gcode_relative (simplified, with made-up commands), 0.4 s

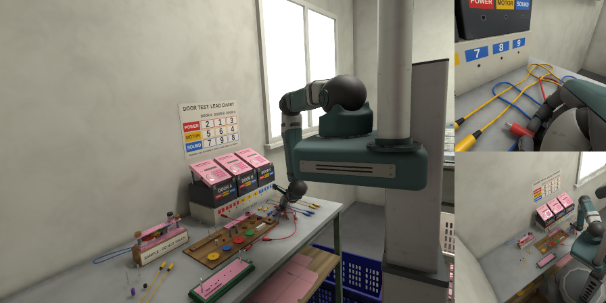R 428 -337 -1, 56 6 -83, 12 -99 1, 1, tips 19 35 106, 19 57 108, 7 44 65. Camera -76 733 527, 58 -79 -18, -81 -57 -10

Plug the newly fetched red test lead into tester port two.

G91 G1 X-0.3 Y-0.1 Z-0.9 A-0.1 B0.1 C-0.1 S0.0
M100 (thumb) -1.1 -0.2 -0.1
